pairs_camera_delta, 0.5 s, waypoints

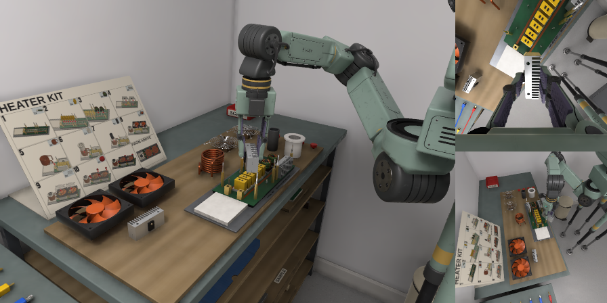R 55 -5 794, -5 90 43, 100 3 4, 30. Base. Camera 514, 4 -90 -42

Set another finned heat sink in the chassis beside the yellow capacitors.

position x=+45 y=+7 z=+78 rotation rx=-1.4 ry=+29.8 rz=+13.6 grip=-10 | base forward=+0 left=+0 turn_left=+0.0
